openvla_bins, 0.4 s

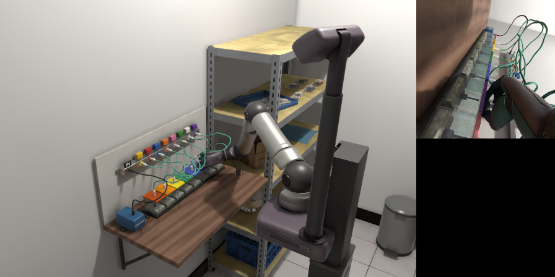R -48 131 1918, -76 16 64, -61 19 -77, 0, tips 16 42 105, 20 51 107, 7 45 63, -11 43 56, -22 41 51. Base. Camera 1854, 0 -91 -41

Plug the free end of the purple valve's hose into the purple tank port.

134 124 121 128 128 128 1 126 105 139 123 152 139 128 127 133 129 126 132 128 127 131 128 128 128
